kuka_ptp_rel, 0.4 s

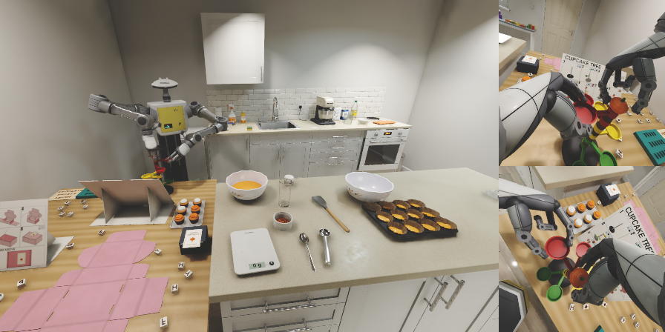R joints 101 70 -101 111 95 -66 62, 613 -275 283, -45 2 -89, 89 -5 -45, 50, tips 13 18 134, 25 84 136, 7 84 135, -11 43 71. L joints 72 29 -75 92 66 -22 79, 651 -196 252, -35 -74 -57, -90 43 -1, 48, tips 13 -17 134, 26 -79 135, 7 -83 135, -11 -47 60. Torso joints 772. Base. Camera 2029 -486 779, -75 51 -41, 57 82 -1

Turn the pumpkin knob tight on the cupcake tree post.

R: PTP_REL {A1 -2.71, A2 -1.36, A3 5.12, A4 -2.80, A5 7.72, A6 1.26, A7 -51.97}
L: GRIP(33.3)
